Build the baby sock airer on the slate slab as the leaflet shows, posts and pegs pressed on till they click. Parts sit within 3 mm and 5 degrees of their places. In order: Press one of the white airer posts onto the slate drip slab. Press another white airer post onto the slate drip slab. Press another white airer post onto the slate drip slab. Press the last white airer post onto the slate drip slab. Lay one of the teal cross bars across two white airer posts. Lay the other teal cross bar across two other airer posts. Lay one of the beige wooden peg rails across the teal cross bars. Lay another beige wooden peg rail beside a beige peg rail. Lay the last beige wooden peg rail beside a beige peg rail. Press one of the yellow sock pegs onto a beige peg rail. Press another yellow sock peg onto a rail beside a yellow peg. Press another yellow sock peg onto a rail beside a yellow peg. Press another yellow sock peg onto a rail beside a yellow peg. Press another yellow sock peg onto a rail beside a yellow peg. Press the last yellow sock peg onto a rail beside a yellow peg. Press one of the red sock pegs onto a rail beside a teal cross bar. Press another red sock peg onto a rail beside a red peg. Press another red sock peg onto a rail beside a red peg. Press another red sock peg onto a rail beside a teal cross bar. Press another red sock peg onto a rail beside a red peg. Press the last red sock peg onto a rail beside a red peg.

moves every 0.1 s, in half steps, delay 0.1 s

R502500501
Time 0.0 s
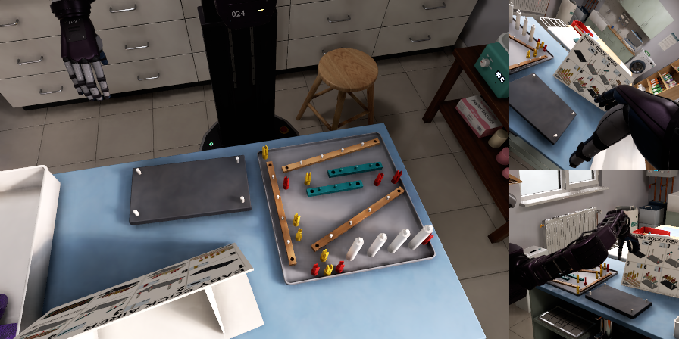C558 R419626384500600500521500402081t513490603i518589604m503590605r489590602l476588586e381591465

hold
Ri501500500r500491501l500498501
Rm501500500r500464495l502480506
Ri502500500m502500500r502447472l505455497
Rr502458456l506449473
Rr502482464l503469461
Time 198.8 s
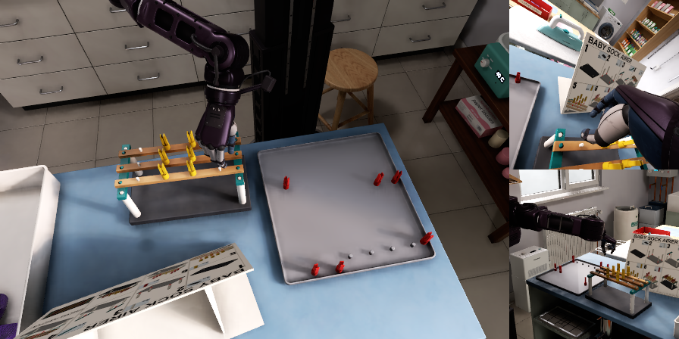C558 R484651348507600495458499409013t512521605i513557605m505537562r492534555l482533550e439591408

R580550431492544493500
R580552431491542494500
R579556433491542494500e619504397
R579558433491542494500e627512411
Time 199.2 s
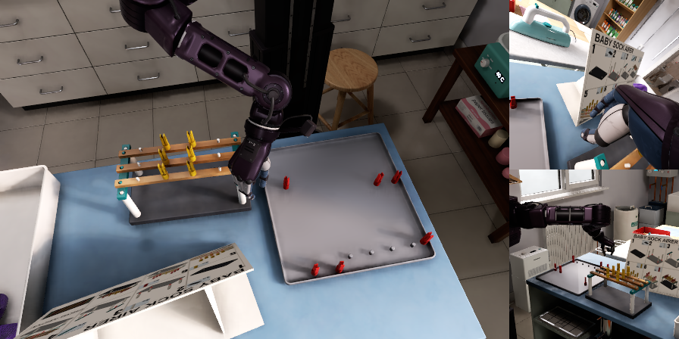C558 R498661334509599489434498425013t512521605i513557605m505537562r492534555l482533550e459589384

R579562433491542494500
R579564433491540496500
R576566436491540496500
R572566441491538496500
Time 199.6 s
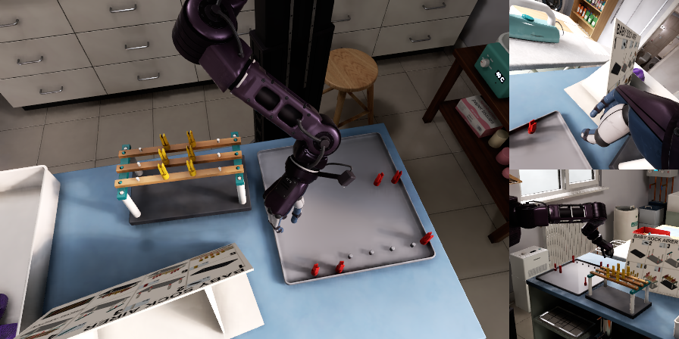C558 R513673320508598481416497446013t512521605i513557605m505537562r492534555l482533550e485597372

R562560449493534497500
R548550461493526497500
R532536474494518500500
R519526486496510500500
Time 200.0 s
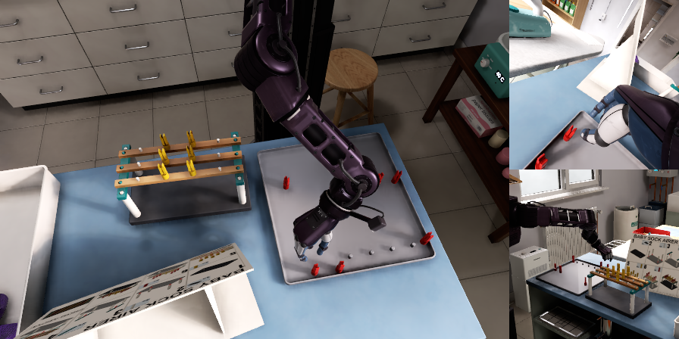C558 R524685310506597475406496465013t512521605i513557605m505537562r492534555l482533550e505609371

R509514493
hold
R499498502
hold
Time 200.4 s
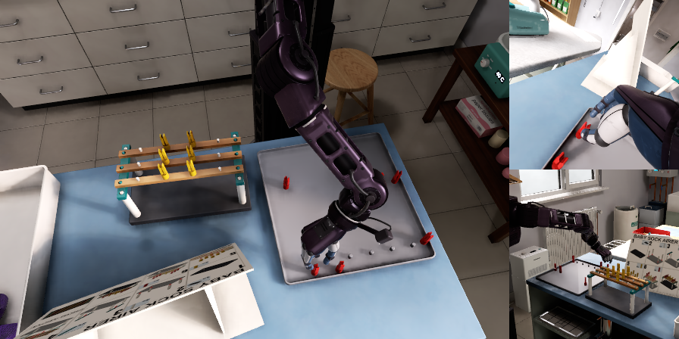C558 R526688309505596474405496468013t512521605i513557605m505537562r492534555l482533550e509612372

hold
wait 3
R498498504
hold
hold
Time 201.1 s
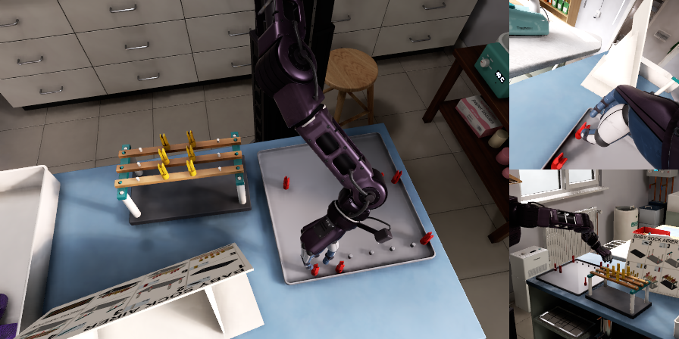C558 R526688309504596474405496468013t512521605i513557605m505537562r492534555l482533550e508612372

hold
R500518504500502500500t500505500i500495500
R500538504
R500544504t500505500i500495500
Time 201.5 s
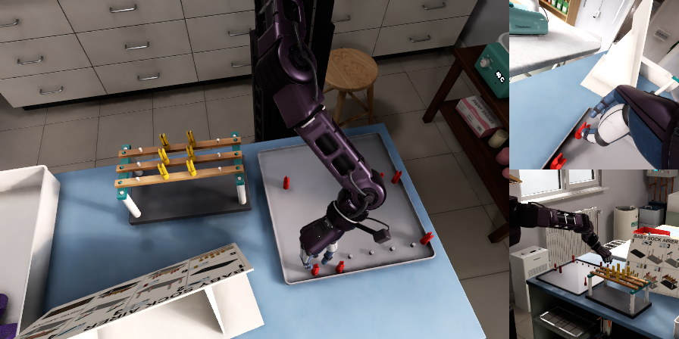C558 R525691309504597474405496469008t512525605i513553605m505537562r492534555l482533550e510614373

R501530503t500505500i500495500
R499514502t500505500i500495500
Rt500505500i501494500
Rt500505500i501494500
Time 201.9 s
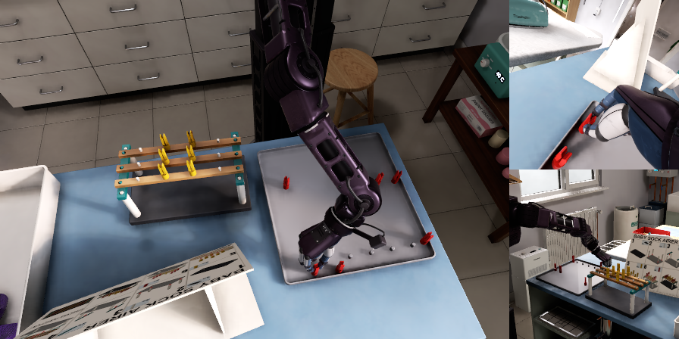C558 R525695309504597474405496469000t512530605i513548606m505537562r492534555l482533550e513618374

R501498503t501503499i501496499
Rt501507497i501492497m500500498r500500499l500500499
Rt501508497i501492496m500500497r500500497l500500498
Rt501510497i501495497l501500498
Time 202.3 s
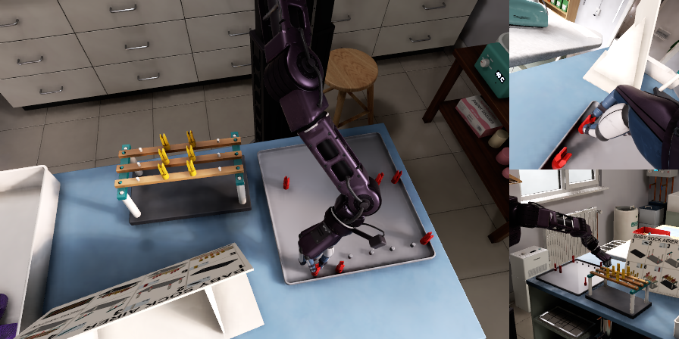C558 R525695309504596474405496469000t513529605i514545606m505537561r492534554l482533549e513618374

R501490503m500500497l501500498
R501474503t501509497r500500498l501500498e489476489
R497450501500498500500e473456482
R488428502500496500500t501507498m500500497r500500498l500500498e453438479
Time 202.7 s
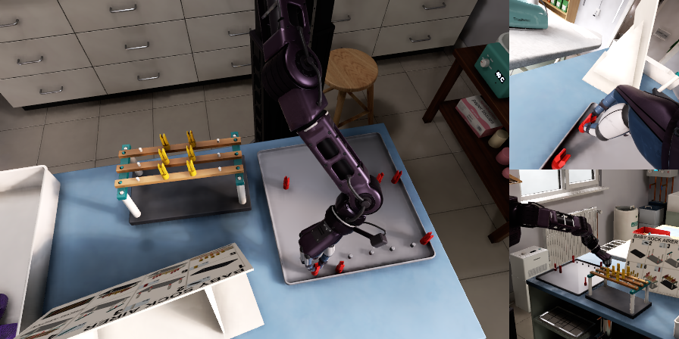C558 R525691309504596474405496468000t513531604i514547605m505537558r492534551l483533546e510614373

R469412502500490500500
R444408505500482500500
R419412508500474500500m500501498r500501499l500501499
R404420513500468500500
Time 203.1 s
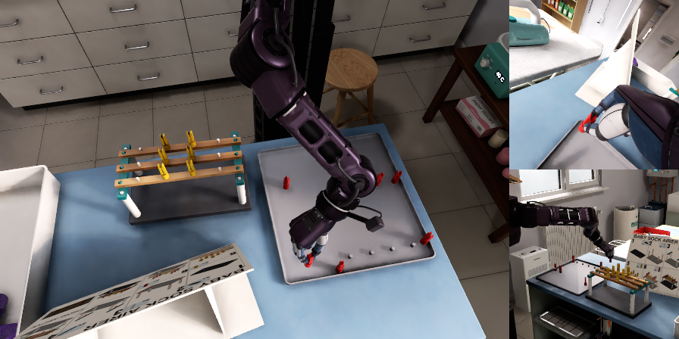C558 R516674309507596474409496459000t513531604i514547605m505537555r492534550l482533545e492600371

R396428516500464500500e359442538
R392438521502460501500r499501499l500501499e362450554
R388446526502460501500e364464568
R388452530500458500500e368482586
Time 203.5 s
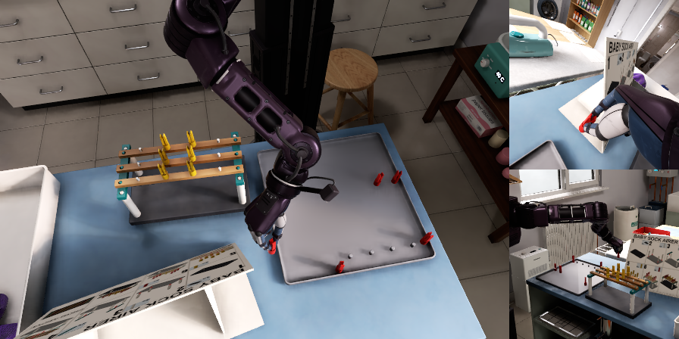C558 R496662313513597477422496437000t513531604i514547605m505538554r491535549l482535544e465590380

R387458534500458500500e377500601
R387460538500458500500
R388464543500458500500
R392470547500458500500
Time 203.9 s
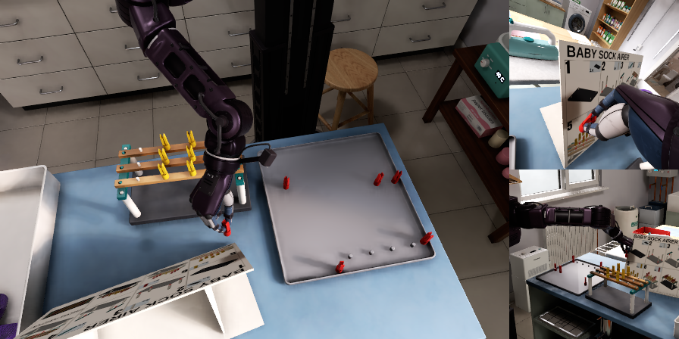C558 R474655320519597482443496418000t513531604i514547605m505538554r491535548l482535544e443590400

R395474550500456500500
R396478553500456500500
R396484559500456500500
R398488564500458500500e471514587
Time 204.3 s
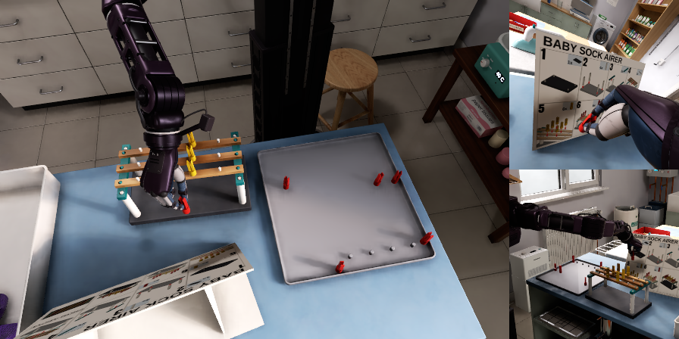C558 R454651330524596488468496405000t513531604i514547605m505538554r491535548l482535544e433594421

R404492567500458500500e480518576
R407498568499458502500e487524564
R417508566499460502500e494532547
R435518558500466500500e498528532
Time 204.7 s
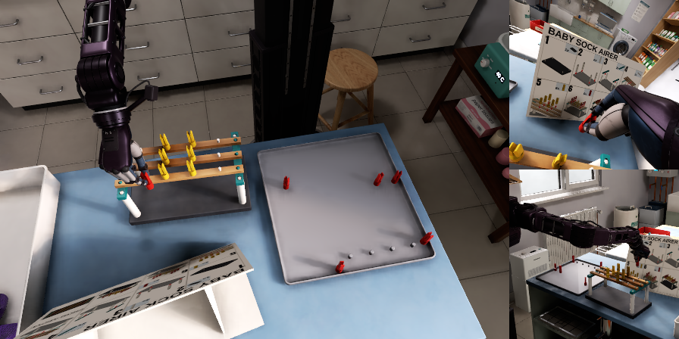C558 R435650343526597494494495400000t513531604i514547605m505538554r491535548l482535544e430598435

R457524543500474500500e501526518
R473528528500484500500
R488524514
hold
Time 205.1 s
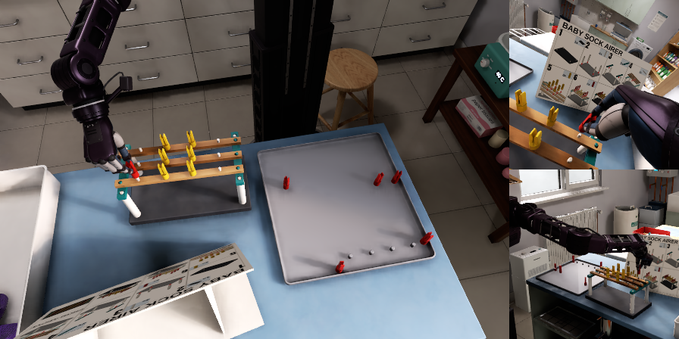C558 R428655350527596497506495400000t513531604i514547605m505538554r491535548l482535544e430602437

hold
hold
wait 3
R505500498
hold
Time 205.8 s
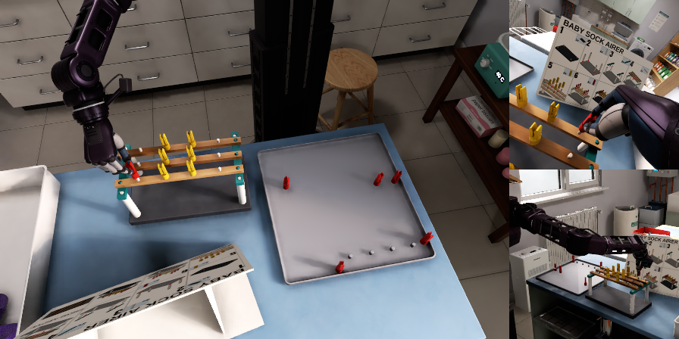C558 R428656350527596497506495400000t513531604i514547605m505538554r491535548l482535544e430602437

hold
hold
R504498502502498501500
R504500502505498504500t502507498
R504500502507498505500
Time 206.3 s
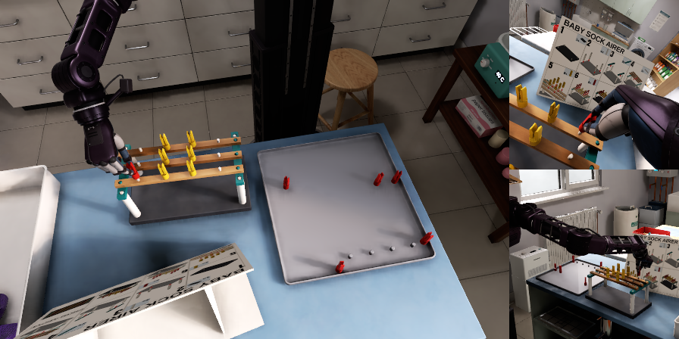C558 R428656350526597498507497400000t513531604i514547605m505538554r491535548l482535544e430602436

R504504500505498504500
R504508500
R502512501
R502512501
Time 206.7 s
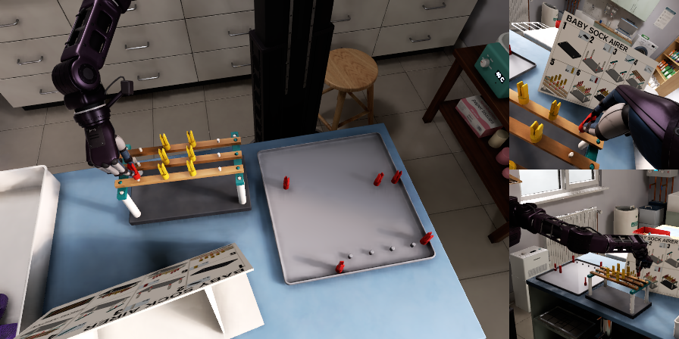C558 R429658350524597501508499400000t513531604i514547605m505538554r491535548l482535544e430601435

R502510501
R504510500
R504510500
R504510500
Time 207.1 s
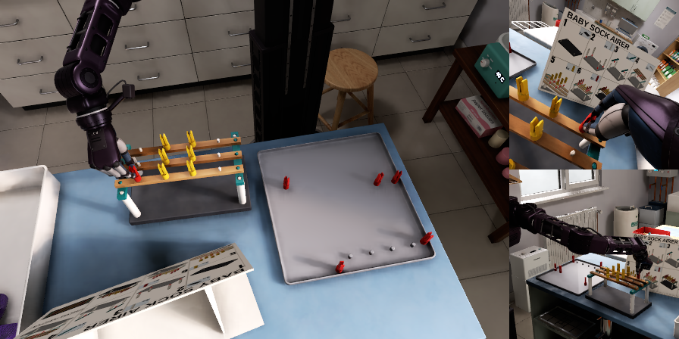C558 R429660350524597501508499400000t513531604i514547605m505538554r491535548l482535544e430602435

R502510501
R502512501
R502514501
R502516501
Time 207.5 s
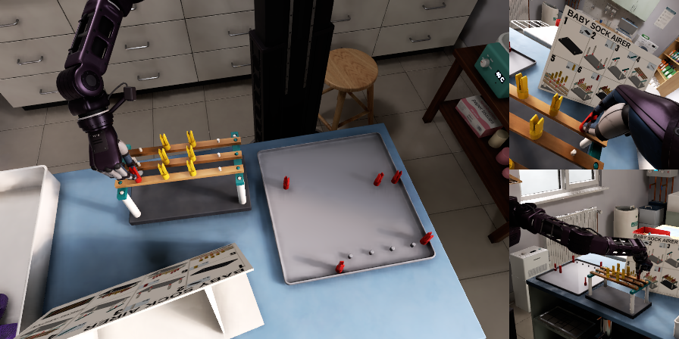C558 R429661350524597501508499400000t514531604i514547605m505538554r491535548l482535544e430602434

R502516501
R503518503
R501522503
R502526501
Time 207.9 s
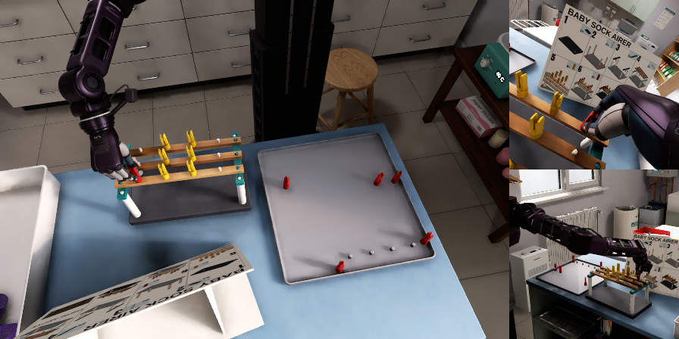C558 R429662349524597500508498400000t514531604i514546605m505538554r491535548l482535544e431603434

R501502498502500501500
R502500501
R503502499
hold
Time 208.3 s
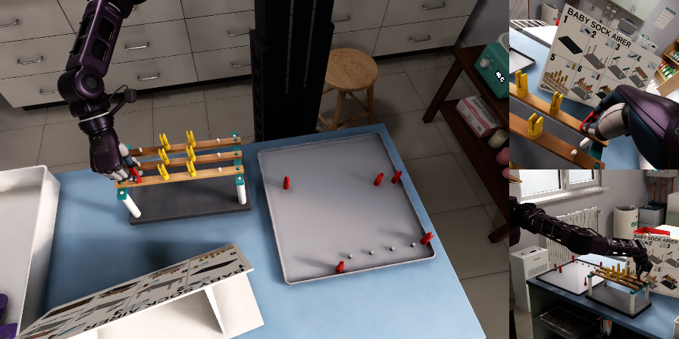C558 R428662349524597500508498400000t514530605i514546605m505538554r491535548l482535544e430603434

hold
hold
R503502503502500501500t500505498i501495498
R503498503t500501500i500499500
R503496503t500498500i500501500
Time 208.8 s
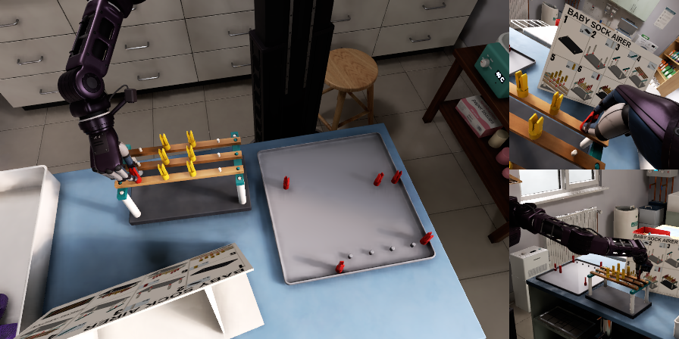C558 R429662349524597500508499400000t514530604i514547605m505538554r491535548l482535544e430602434

R504494502t500496500i499503500
R504488502t500495500i499505500
R504480500t499493500i499509500m500498503r500500502l500499503
R506464500t499495500i499507500m500499503r500500503
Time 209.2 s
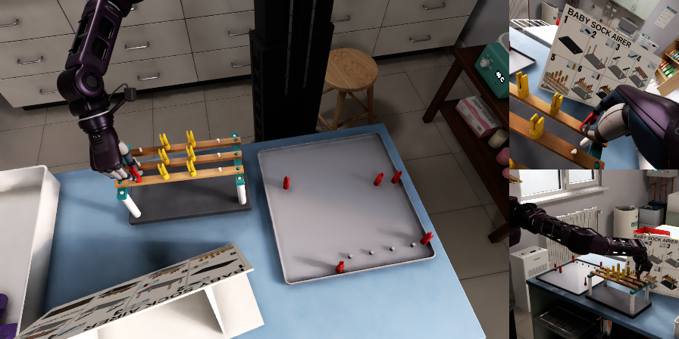C558 R429660350524597501508499400006t514526605i513551605m505538554r491535548l482535544e430602435

R512450498m500498504r500500503l500500503
R527432498499502502500m500499503r500500503l501499503
R548422494m500499503
R578426493500504504500m500500502l500499502
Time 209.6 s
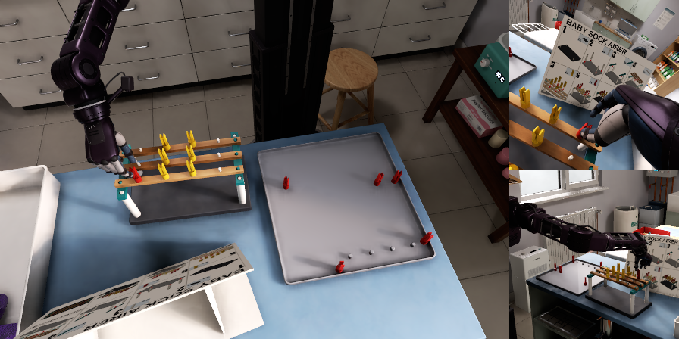C558 R431650349523597500507499400012t513522605i513557605m505535559r491535553l482534548e429598437

R601444491500506504500m500500502r500500501e498480499
R616464491500508504500l500500501
R623480490498508504500m500501501
R624496492498508504500m500501501r500499501
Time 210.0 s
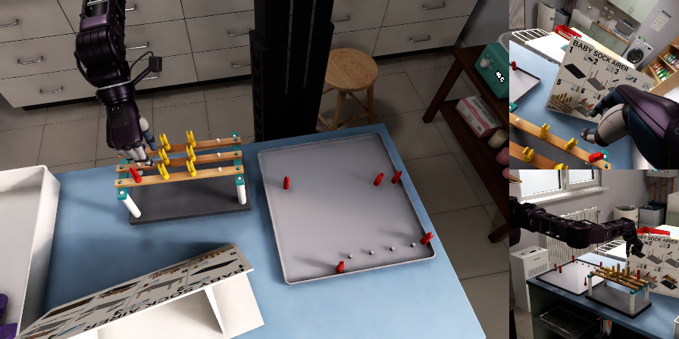C558 R450640348520598499503499400012t513522605i513557605m505535561r491535554l482533549e429593436

R625508495498508504500
R626514499500510504500m500501501
R625520501500510504500r500499501
R622524502500508504500
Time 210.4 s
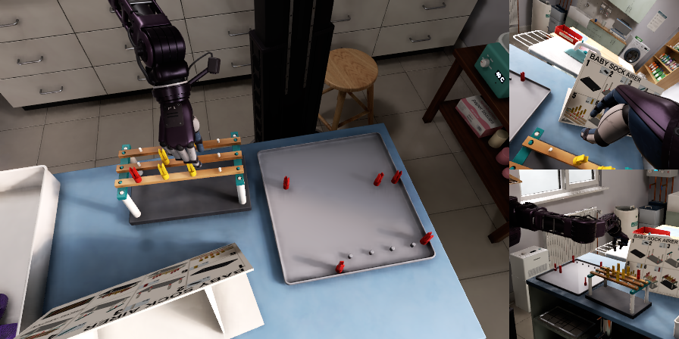C558 R473642347517599498497498400012t513522605i513557605m505536562r491534555l482533550e431591426

R623528505500508504500
R621530506500508504500
R621534510500508504500
R620538512498508504500
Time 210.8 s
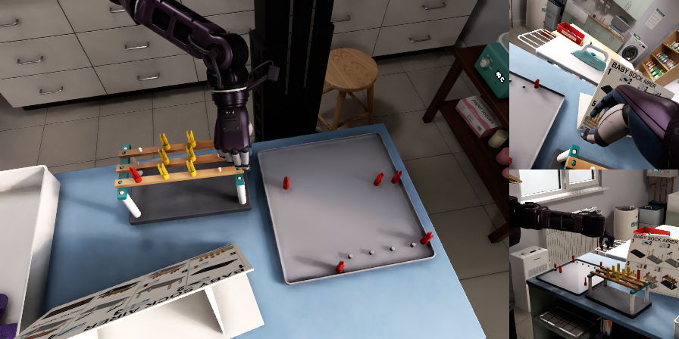C558 R496647347513599497492498400013t513522605i513557605m505537562r491534556l482533550e439591408

R619540516500508506500e580502388
R617540515500508506500e596502390
R616540517500508506500
R615544521500508504500e619514408
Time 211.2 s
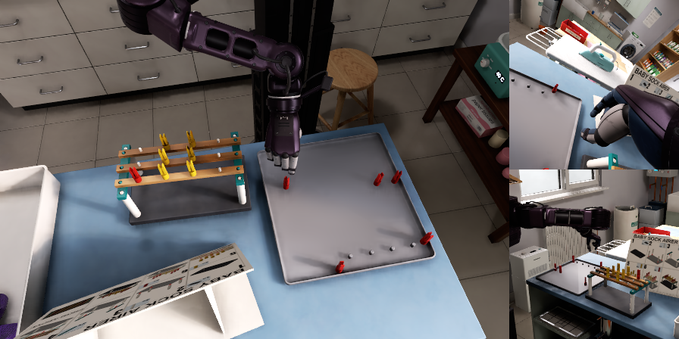C558 R518655350509600496487497401013t513522605i513557605m505537562r491533556l482533550e456592387

R613546524501508503500e639492414
R612546526500508504500e660470420
R611544526500508506500e670468438
R612546528500508506500e673484458
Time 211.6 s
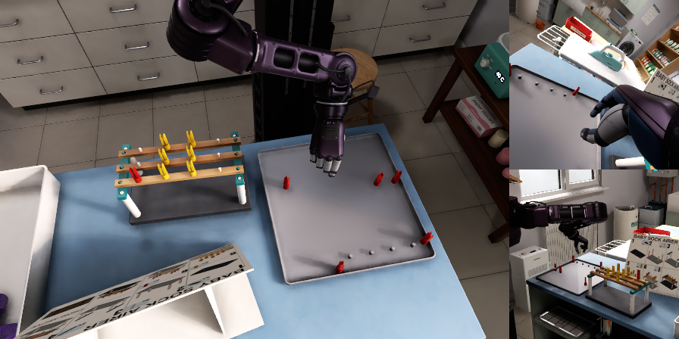C558 R539664354506600496482497402013t513522605i513557605m505537562r491533556l482533550e486589371

R608548531500508504500e667496477
R607550535500508504500e664504495
R605550534500508504500e657506512
R602550535500506504500e643520526
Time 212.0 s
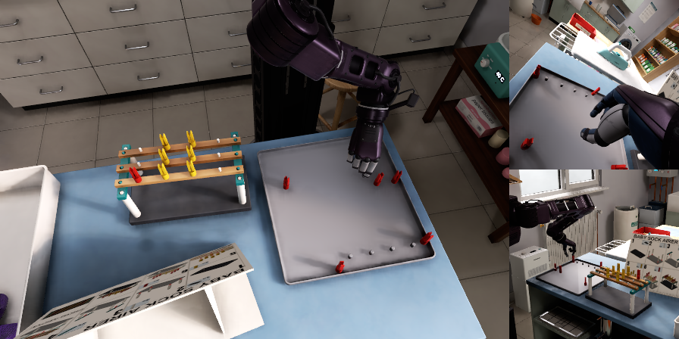C558 R560674359502600496476497403013t513522605i513557605m505537562r491533556l482533550e518590370

R596550535500506504500e616536532
R582544531501506503500e589544532
R567540527501504503500
R547532521
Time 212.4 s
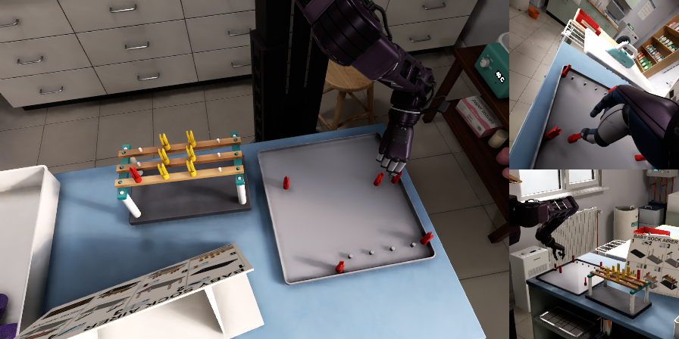C558 R577683365499600496472496404013t513522605i513557605m505537562r491533556l482533550e537597376

R531520515499502502500
R514512508
hold
hold
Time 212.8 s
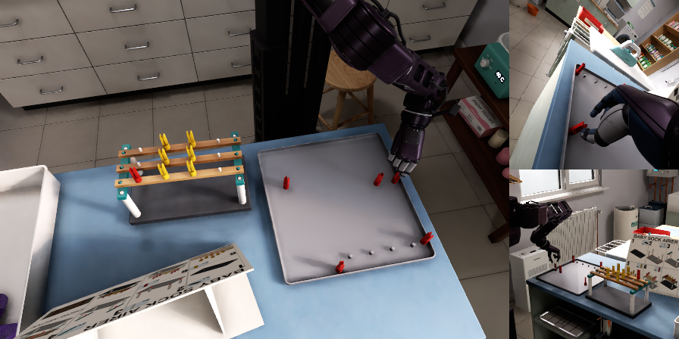C558 R583687367498600496471496404013t513522605i513557605m505537562r491533556l482533550e541601378

hold
hold
hold
R498500504
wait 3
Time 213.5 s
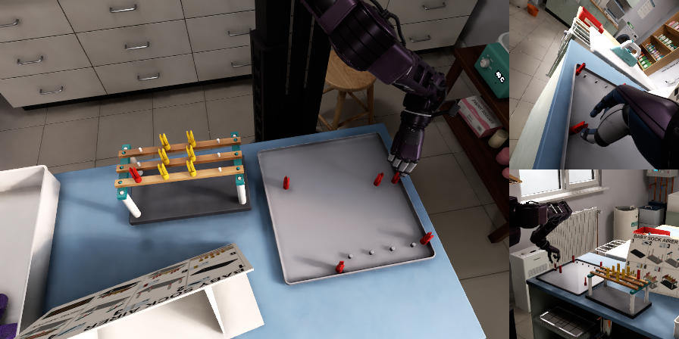C558 R583687367498600496471496404013t513522605i513557605m505537562r491533556l482533550e541601378

R497520501500498500500t499505500i500495500
R497540501500496500500
R497544501t500505500i501495500
R499532502498498499500t501505500i501495500
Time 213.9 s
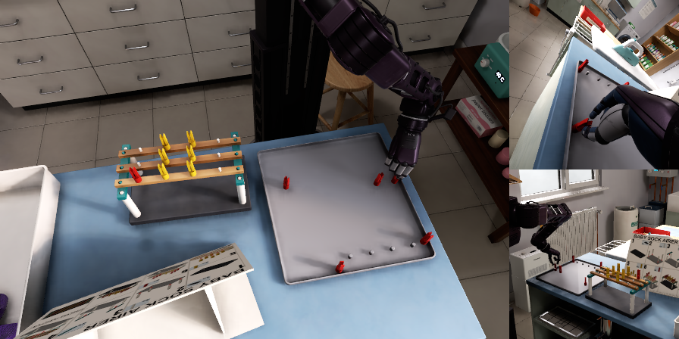C558 R582693367498600497473496404006t512526605i513553605m505537562r491533556l482533550e541605379

Rt500505500i500495500
Rt500505500i500495500
Rt500505500i501495500
Rt500502499i500497499
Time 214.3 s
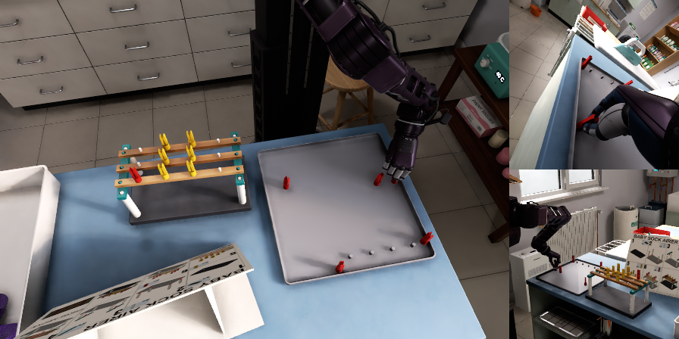C558 R582695367499600496473496404000t513530605i513548606m505537562r491533556l482533550e541607379

Rt501507497i501493497m500500499r500500498l500500499
Rt501508497i501492497m500500497l501500498
R501500503t501509497i501492497r500500497
R501490503m500500497l501500498
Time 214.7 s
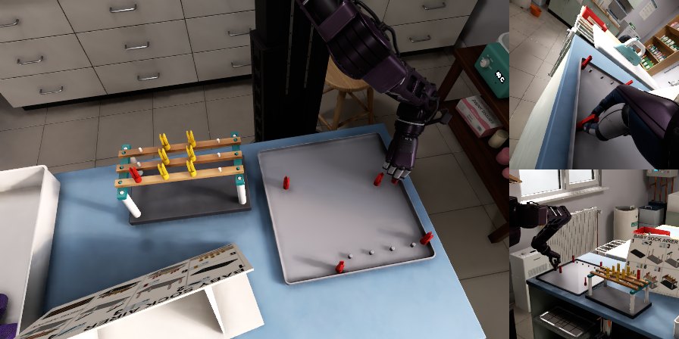C558 R582695367499600496473496404000t513531604i513547605m505537560r491533553l482533548e541607379

R501474503m500500497r500500498l500500498
R498452499r500500498l500500498e494458489
R494432498e485444483
R479420489500498500500m500500497r500500498l500501498e469432476
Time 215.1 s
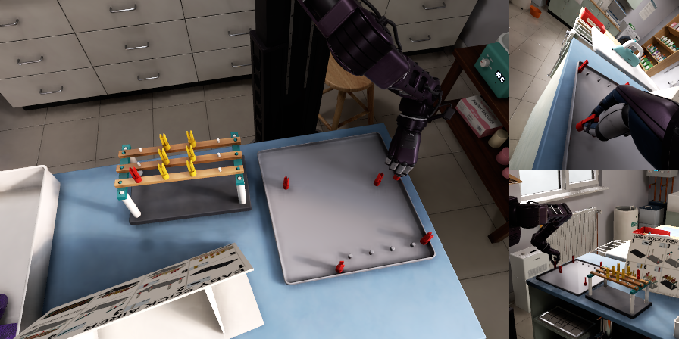C558 R582688367499600496473496404000t513531604i513547605m505537557r492533551l482533546e540600377

R455416477500496500500e444426468
R432422466500494500500
R413428458500494500500r500501499l500501499e418418473
R404434454500494500500e409420480
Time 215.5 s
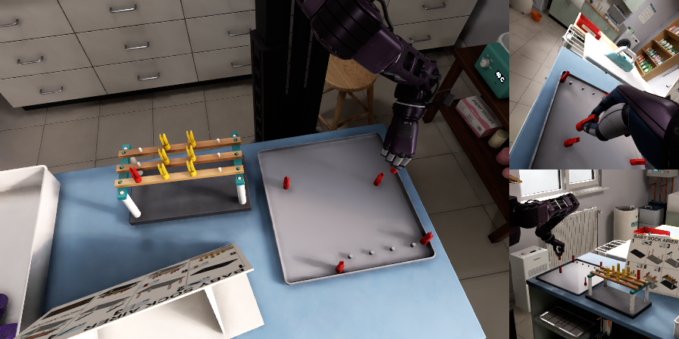C558 R570673361500600496476496403000t513531604i513547605m506537555r492534549l482534544e527586372

R399440457500494500500e401430488
R397446460499494502500e386442494
R397448462499494502500r500501499e380450503
R395450466502494501500e378460513
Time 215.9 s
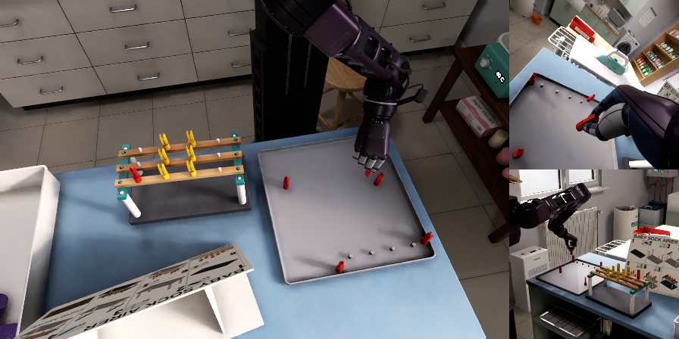C558 R551662352500600495481495402000t513531604i513547605m506537554r492534549l482535544e506574370

R392452469502494501500e357480522
R388456472500494500500e339508534
R387460476499494502500e329534549
R385460479499492502500e337546567
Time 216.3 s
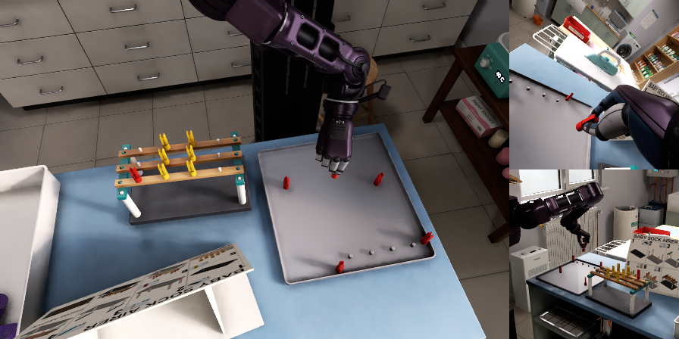C558 R529653346500600496485496401000t513531604i513547605m506537554r492535548l482535544e476573376

R386462484499492502500e342556585
R386464488498492499500e358562600
R382468493500494500500e374564608
R380470497500494500500e398558614
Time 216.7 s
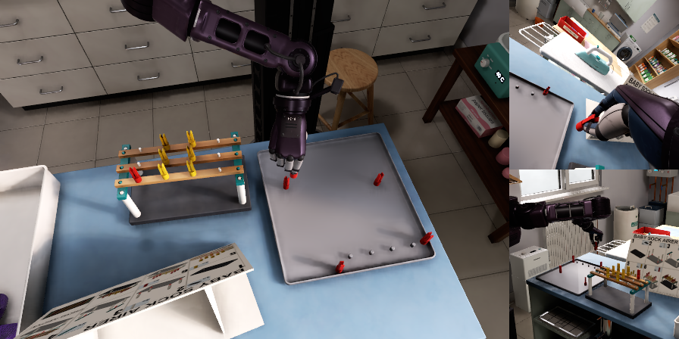C558 R507646343500600496490496401000t513531604i513547605m506537554r492535548l482535544e449585394

R379472500499494502500e416552615
R379474505499492502500e430550614
R381478510499492502500
R380482514499492502500
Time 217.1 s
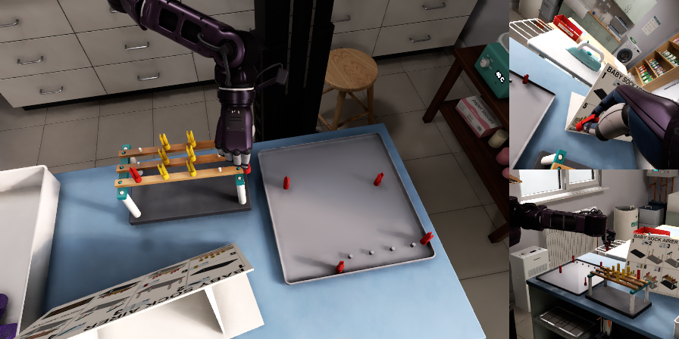C558 R483641344500600496495496400000t513531604i513547605m506537554r492535548l482535544e435594416

R380486518499492502500
R379490522500492500500e478536597
R378494528500492500500e487532585
R381500532500492500500e492526577
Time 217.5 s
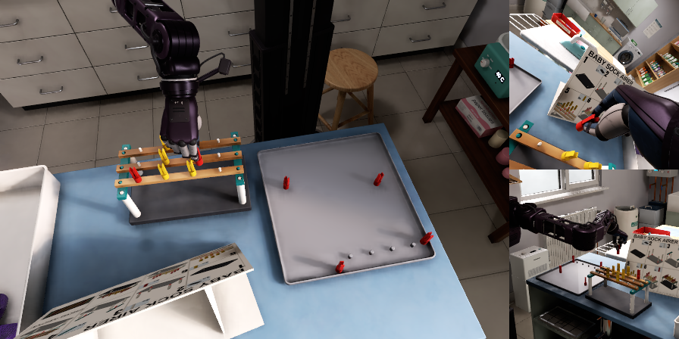C558 R460639348501600496500496400000t513531604i513547605m506537554r492535548l482535544e430601434

R384508535499492502500e497522572
R390520537499494502500e500520563
R394534539499494502500e502518553
R410546537501494503500e504518538
